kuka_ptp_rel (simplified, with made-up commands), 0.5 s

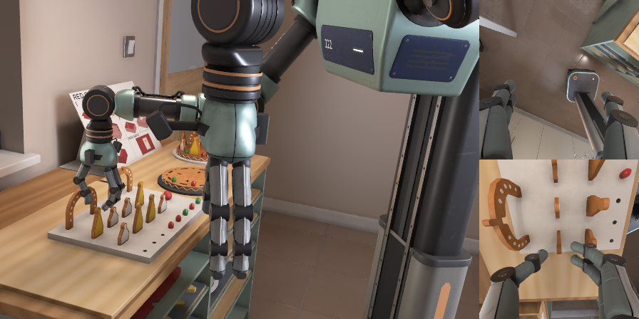R joints 27 4 64 4 -92 -154, 563 -272 119, 0 0 -100, -88 47 0, 34, tips 0 -26 145, 12 25 147, -12 25 147. L joints -33 137 127 -74 37 -47, 387 345 343, 0 0 -100, 0 -100 0, 126, tips 0 75 145, 12 -74 147, -12 -74 147. Torso joints 896. Base. Camera 478 825 573, -21 -93 -29, -98 19 10

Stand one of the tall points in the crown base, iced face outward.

R: PTP_REL {A1 2.06, A2 -0.43, A3 -11.78, A4 -0.41, A5 9.71, A6 -0.52}
R: GRIP(15.7)
R: SET_thumb({thumb_x 0.0, thumb_y 5.6, thumb_z 0.0})
R: SET_index({index_x 0.0, index_y -5.3, index_z 0.0})
R: SET_middle({middle_x 0.0, middle_y -5.3, middle_z 0.0})
L: PTP_REL {A1 0.02, A2 -0.07, A3 0.02, A4 -0.07, A5 0.04, A6 0.03}
